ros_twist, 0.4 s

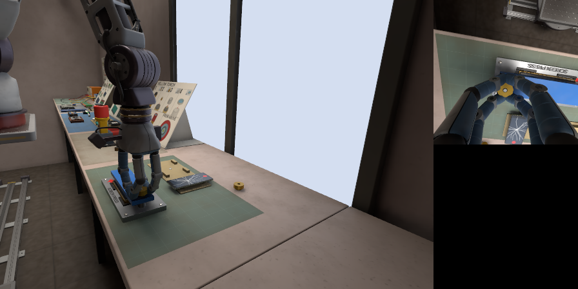R 526 -422 52, 0 0 -100, -17 99 0, 0, tips 19 -4 146, 18 4 146, -18 5 146, -18 -7 146. Base. Camera 375 -896 290, 58 77 -27, 81 -59 3

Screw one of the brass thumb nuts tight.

twist: {linear: {x: 0.000, y: 0.000, z: 0.000}, angular: {x: 0.00, y: 0.00, z: -2.22}}
gripper: {position: 0.000}
thumb: {thumb_x: 0.000, thumb_y: 0.009, thumb_z: -0.006}
index: {index_x: 0.000, index_y: -0.015, index_z: -0.007}
middle: {middle_x: 0.000, middle_y: -0.015, middle_z: -0.006}
ring: {ring_x: 0.000, ring_y: 0.012, ring_z: -0.006}
cmd_vel: {linear: {x: 0.000, y: 0.000}, angular: {z: 0.000}}
